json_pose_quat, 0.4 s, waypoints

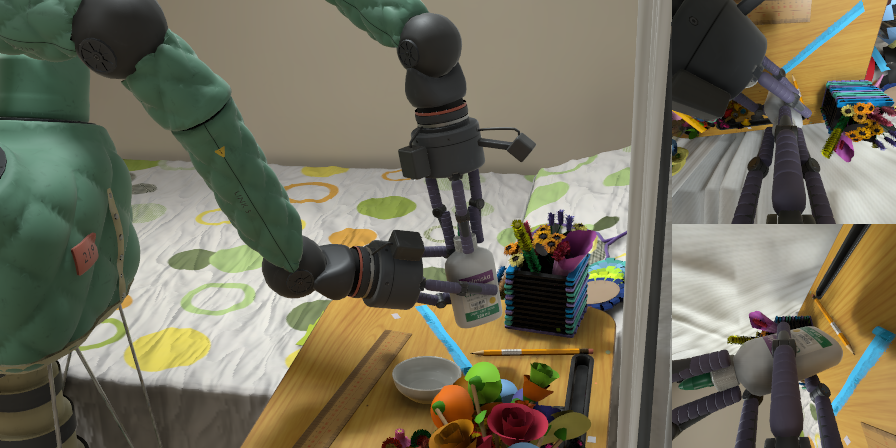R 724 -33 111, 83 49 -26, 13 -63 -76, 46. L 709 -42 175, 17 -4 -98, -29 95 -9, 26. Camera 909 -1261 698, -27 89 -37, 96 27 -5
{"right": {"position": [0.724, -0.033, 0.111], "rotation": [0.402, -0.779, 0.150, -0.457], "gripper": 0.046}, "left": {"position": [0.709, -0.042, 0.175], "rotation": [0.081, -0.152, 0.984, -0.034], "gripper": 0.026}}

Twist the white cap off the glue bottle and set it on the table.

{"right": {"position": [0.726, -0.034, 0.111], "rotation": [0.375, -0.757, 0.216, -0.489], "gripper": 0.037}, "left": {"position": [0.708, -0.042, 0.175], "rotation": [0.051, -0.616, 0.783, -0.070], "gripper": 0.000}}
